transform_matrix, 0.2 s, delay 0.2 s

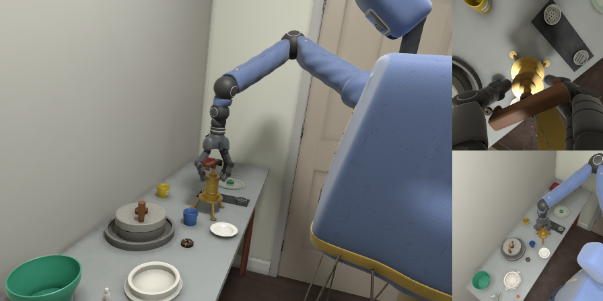R 646 -151 159, -1 1 -100, -54 -84 0, 62, tips 0 -43 176, 15 42 178, -15 42 178. Base. Camera 27 869 579, 47 -84 -25, -85 -51 11
matrix: 0.842 -0.540 -0.005 0.646 -0.540 -0.842 0.006 -0.151 -0.008 -0.002 -1.000 0.159; gripper: 0.062; thumb: 0.000 -0.043 0.176; index: 0.015 0.042 0.178; middle: -0.015 0.042 0.178
base: 0.000 0.000 0.000

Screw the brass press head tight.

matrix: 0.862 -0.507 -0.006 0.647 -0.507 -0.862 0.004 -0.150 -0.007 0.000 -1.000 0.160; thumb: 0.000 -0.042 0.176; index: 0.015 0.041 0.178
